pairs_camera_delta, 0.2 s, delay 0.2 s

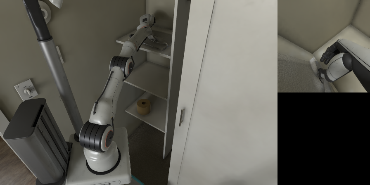R 76 -517 1460, 31 7 95, -16 -98 12, 28, tips 21 41 175, 30 91 178, 6 91 178, -18 92 172, -39 95 155. Camera 1798, -4 -77 -64

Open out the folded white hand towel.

position x=-3 y=-11 z=-28 rotation rx=-1.5 ry=+0.4 rz=+0.4 grip=+9 thumb thumb_x=+1 thumb_y=-8 thumb_z=+3 index index_x=+0 index_y=+0 index_z=+1 middle middle_x=+0 middle_y=+0 middle_z=+0 ring ring_x=+0 ring_y=+0 ring_z=+0 little little_x=-1 little_y=+0 little_z=-1
